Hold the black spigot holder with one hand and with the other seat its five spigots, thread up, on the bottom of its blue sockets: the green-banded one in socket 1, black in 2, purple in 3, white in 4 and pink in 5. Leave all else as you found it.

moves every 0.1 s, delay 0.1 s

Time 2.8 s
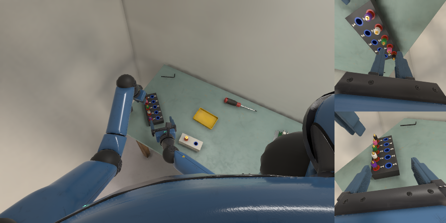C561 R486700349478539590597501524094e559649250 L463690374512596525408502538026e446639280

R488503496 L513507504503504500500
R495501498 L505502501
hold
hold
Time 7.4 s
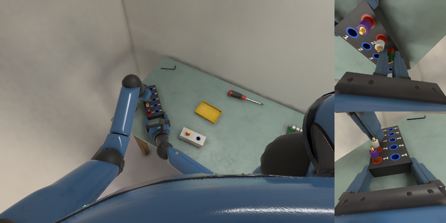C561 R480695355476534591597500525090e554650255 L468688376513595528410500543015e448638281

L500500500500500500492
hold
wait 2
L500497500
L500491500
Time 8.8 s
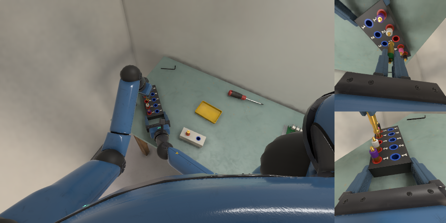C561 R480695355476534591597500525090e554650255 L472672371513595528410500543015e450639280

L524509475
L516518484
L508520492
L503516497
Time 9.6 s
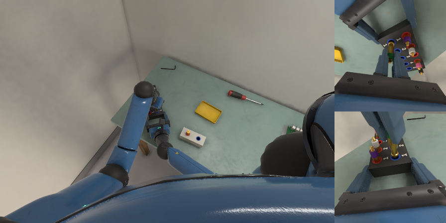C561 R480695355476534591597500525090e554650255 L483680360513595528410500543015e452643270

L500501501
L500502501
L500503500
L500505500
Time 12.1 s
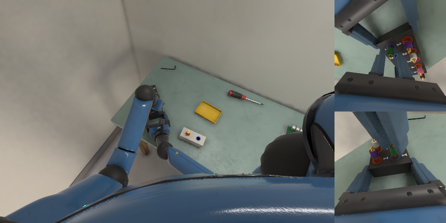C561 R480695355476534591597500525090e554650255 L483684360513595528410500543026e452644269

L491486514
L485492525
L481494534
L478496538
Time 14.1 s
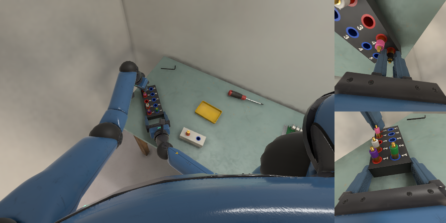C561 R480695355476534591597500525090e554650255 L463688394513595528410500543015e447625299

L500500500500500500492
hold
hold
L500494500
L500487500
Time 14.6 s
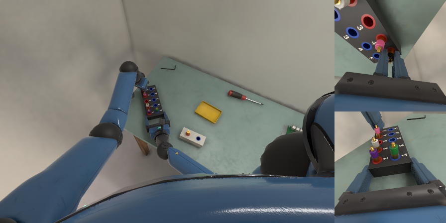C561 R480695355476534591597500525090e554650255 L463688394513595528410500543015e447625299

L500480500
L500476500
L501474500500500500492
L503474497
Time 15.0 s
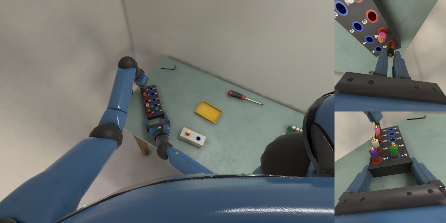C561 R480695355476534591597500525090e554650255 L463680394513595528410500543016e447625298

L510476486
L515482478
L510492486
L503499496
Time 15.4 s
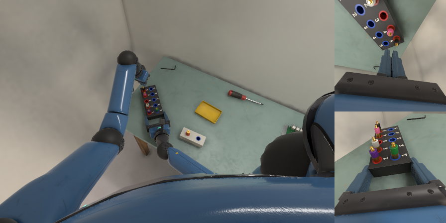C561 R480695355476534591597500525090e554650255 L467670389513595528410500543006e449629294

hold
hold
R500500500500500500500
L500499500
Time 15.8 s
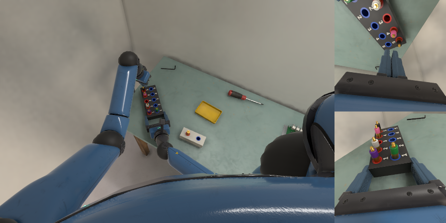C561 R480695355476534591597500525090e554650255 L468669387513595528410500543006e449629293

hold
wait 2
L493510510500500500520
L487520518
L488523516
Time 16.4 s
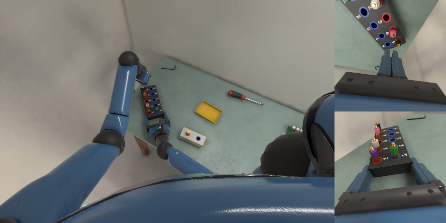C561 R480695355476534591597500525090e554650255 L467671389513595528410500543006e449628295

L493522509
L497513503
hold
L500500500
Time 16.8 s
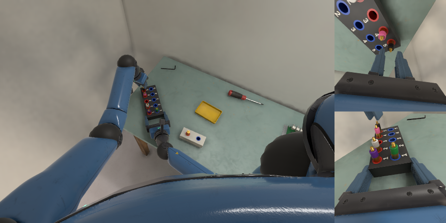C561 R480695355476534591597500525090e554650254 L463680394514595528410500543026e447625298

hold
hold
hold
L500508500
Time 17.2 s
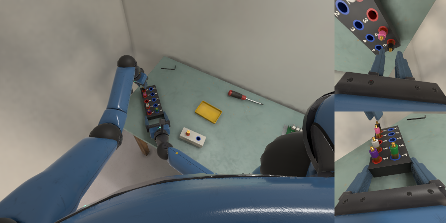C561 R480695355476534591597500525090e554650254 L463680394513595528410500543026e447625298

L500517500
L500518500
L500514500501500500486
L500509500
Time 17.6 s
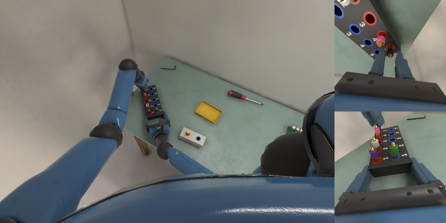C561 R480695355476534591597500525090e554650255 L463686394513595528410500543026e447625298

L500504500
hold
L500500500
L500500500500500500492
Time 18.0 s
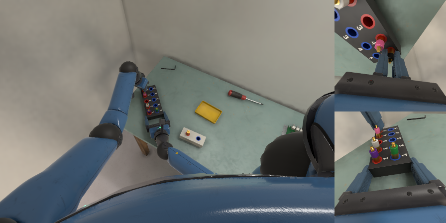C561 R480695355476534591597500525090e554650255 L463688394513595529410500543015e447625298

hold
hold
L500494500
L500487500
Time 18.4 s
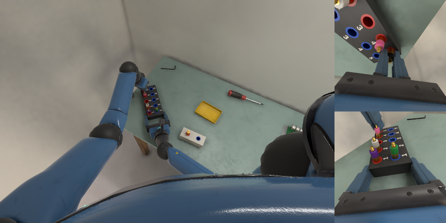C561 R480695355476534591597500525090e554650255 L463688394513595529410500543015e447625298

L500481500
L500476500
L501473499
L503473496
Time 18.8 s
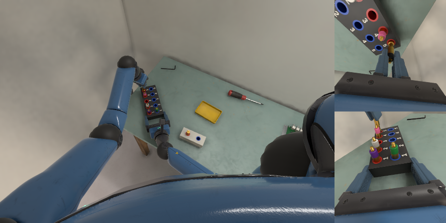C561 R480695355476534591597500525090e554650255 L463679394513595529410500543015e447625298

L511476485
L518481474
L523489468
L525496466
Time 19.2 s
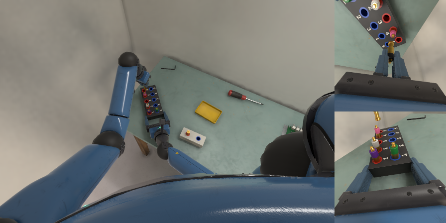C561 R480695355476534591597500525090e554650255 L469669386513595529410500543015e449629293

L525504465
L524511467499500500500
L517518477
L509522488
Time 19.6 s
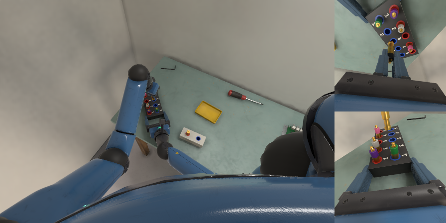C561 R480695355476534591597500525090e554650255 L479672371513595528410500543015e452637281

L504520495
L501514498
L500507499
hold
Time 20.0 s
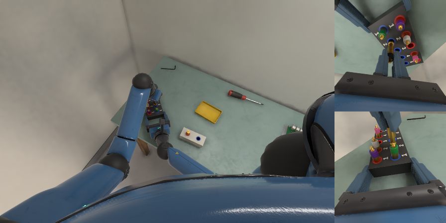C561 R480695355476534591597500525090e554650254 L481680369513595528410500543015e452640277

hold
L500500500
L500502500
L500504500
L500505500
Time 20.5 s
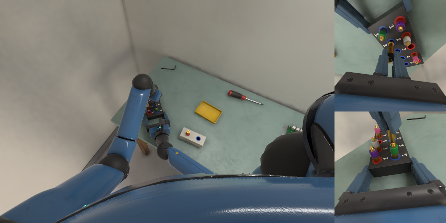C561 R480695355476534591597500525090e554650254 L481680369513595528410500543015e452640277

L500508500
L500512500
L500513500
L500511500
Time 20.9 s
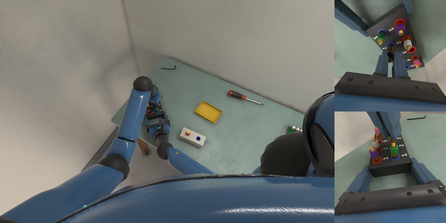C561 R480695355476534591597500525090e554650254 L481684369513595528410500543015e452640276

L500508500
L500505500
L500503500
hold
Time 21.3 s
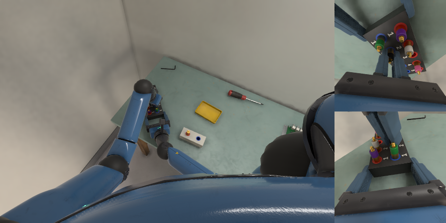C561 R480695355476534591597500525090e554650255 L481688369513595528410500543015e452640276

hold
L500502500500500500511
hold
hold
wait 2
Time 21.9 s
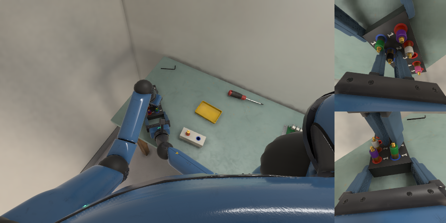C561 R480695355476534591597500525090e554650255 L481689369513595528410500543026e452640276

hold
L500496500
L500491500
L500485500
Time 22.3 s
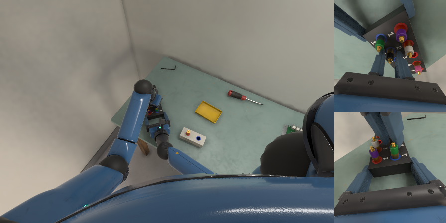C561 R480695355476534591597500525090e554650255 L481688369513595528410500543026e452640276

L500480500
L498480497
L494484491
L489490483
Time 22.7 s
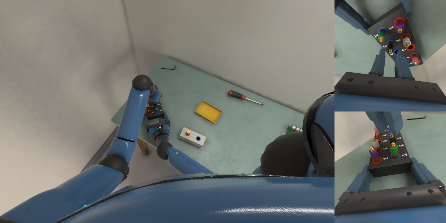C561 R480695355476534591597500525090e554650255 L480680368513595528410500543026e452640276

L484497475
L484502476
L489506484
L495506492
